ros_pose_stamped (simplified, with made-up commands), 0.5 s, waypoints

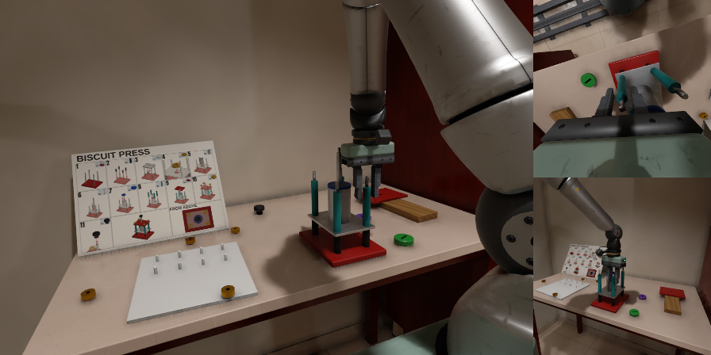R 476 -134 156, 0 0 -100, 19 98 0, 30. Base. Camera -114 316 387, 92 -31 -24, -34 -94 -6
pose: {position: {x: 0.4757, y: -0.1341, z: 0.1562}, orientation: {x: -0.098, y: -0.995, z: 0.002, w: 0.001}}
gripper: {position: 0.0301}
base: {forward: 0.0000, left: 0.0000, turn_left: 0.000}

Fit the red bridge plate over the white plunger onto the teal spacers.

pose: {position: {x: 0.4753, y: -0.1339, z: 0.2409}, orientation: {x: -0.098, y: -0.995, z: 0.002, w: 0.001}}
base: {forward: 0.0000, left: -0.0001, turn_left: 0.000}
